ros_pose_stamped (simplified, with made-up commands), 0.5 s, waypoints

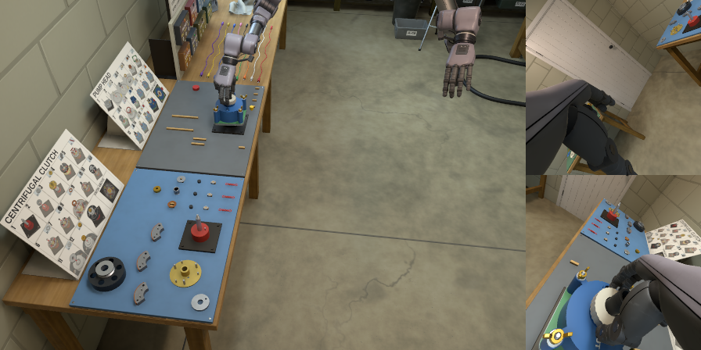R 431 -432 137, 1 0 -100, 100 -4 1, 52, tips 15 14 124, 24 81 125, 5 81 125, -12 42 56, -28 39 51. L 522 387 408, 26 20 -94, -95 24 -21, 96, tips 15 12 123, 26 -105 124, 5 -106 125, -16 -106 122, -40 -102 103. Base. Camera 1867 171 1213, -68 -21 -70, -30 95 0
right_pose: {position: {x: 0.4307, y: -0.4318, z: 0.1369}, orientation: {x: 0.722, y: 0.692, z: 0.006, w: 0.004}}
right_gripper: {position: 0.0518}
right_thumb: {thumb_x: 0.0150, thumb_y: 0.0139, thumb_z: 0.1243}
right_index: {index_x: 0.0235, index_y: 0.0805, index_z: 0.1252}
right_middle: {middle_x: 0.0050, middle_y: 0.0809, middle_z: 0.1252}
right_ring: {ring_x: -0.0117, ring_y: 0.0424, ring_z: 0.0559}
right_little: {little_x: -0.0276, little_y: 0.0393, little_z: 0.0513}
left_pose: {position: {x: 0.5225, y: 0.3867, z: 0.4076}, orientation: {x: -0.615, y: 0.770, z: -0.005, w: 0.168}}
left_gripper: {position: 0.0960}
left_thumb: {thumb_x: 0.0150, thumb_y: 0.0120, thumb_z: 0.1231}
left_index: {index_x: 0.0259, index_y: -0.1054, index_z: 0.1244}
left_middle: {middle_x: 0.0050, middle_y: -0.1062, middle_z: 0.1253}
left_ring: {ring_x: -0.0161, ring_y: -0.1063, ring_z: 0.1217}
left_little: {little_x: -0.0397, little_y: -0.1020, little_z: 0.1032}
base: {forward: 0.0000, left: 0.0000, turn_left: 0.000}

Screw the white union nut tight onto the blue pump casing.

right_pose: {position: {x: 0.4312, y: -0.4319, z: 0.1369}, orientation: {x: 0.968, y: 0.252, z: 0.002, w: 0.006}}
right_gripper: {position: 0.0367}
right_thumb: {thumb_x: 0.0167, thumb_y: 0.0341, thumb_z: 0.1213}
right_index: {index_x: 0.0225, index_y: 0.0686, index_z: 0.1243}
right_middle: {middle_x: 0.0050, middle_y: 0.0692, middle_z: 0.1225}
right_ring: {ring_x: -0.0116, ring_y: 0.0435, ring_z: 0.0555}
right_little: {little_x: -0.0274, little_y: 0.0398, little_z: 0.0510}
left_pose: {position: {x: 0.5223, y: 0.3865, z: 0.4073}, orientation: {x: -0.616, y: 0.770, z: -0.004, w: 0.168}}
base: {forward: 0.0001, left: 0.0000, turn_left: 0.000}
